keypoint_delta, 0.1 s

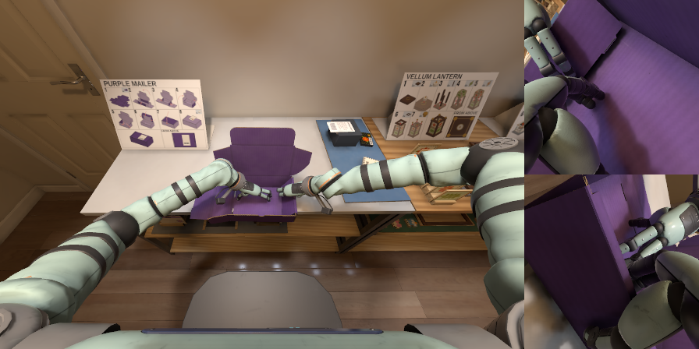R 105 576 342, 3 91 42, -100 2 3, 33, tips 13 20 104, 18 66 105, 3 63 105. L -32 606 333, 1 100 7, -100 1 1, 81, tips 12 20 97, 17 -99 98, 2 -100 97. Base. Head 0 49. Camera 1411, 0 80 60, 100 0 0

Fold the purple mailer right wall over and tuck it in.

R500502501497499500510500500t500502500i500496500m500498500 L502512500493498499493504499t500497501i500502501m501501502 B500500500
